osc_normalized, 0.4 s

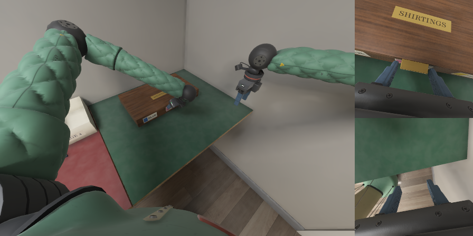R 684 -178 1031, 0 1 -100, 78 -63 0, 59. L 731 184 886, 39 48 -79, 78 -63 0, 70. Base. Head 13 48. Camera 141 17 1438, 65 16 -74, 23 -97 0

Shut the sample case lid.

[0.001, -0.002, -0.001, 0.000, 0.000, 0.000, -0.07, -0.031, -0.041, 0.050, -0.020, 0.017, -0.001, -0.36, 0.000, 0.000, 0.000, 0.000, 0.000]
